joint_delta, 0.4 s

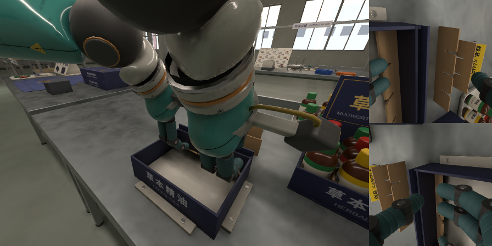R joints 103 27 -96 118 65 -98 -33, 395 -51 106, 51 -33 -80, -67 44 -60, 13, tips 0 -16 145, 12 14 146, -12 14 146. L joints 73 48 -73 113 -139 57 58, 512 25 92, 56 -37 -74, 62 -41 67, 91, tips 0 54 146, 12 -54 147, -12 -54 147. Torso joints 485. Base. Head 6 27. Camera 198 10 251, 89 9 -45, 10 -100 0

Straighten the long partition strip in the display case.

R473465465447456515497501t500499500i500500500m500500500 L495499500497487493502496t500500500i500505501m500501501 B500500500
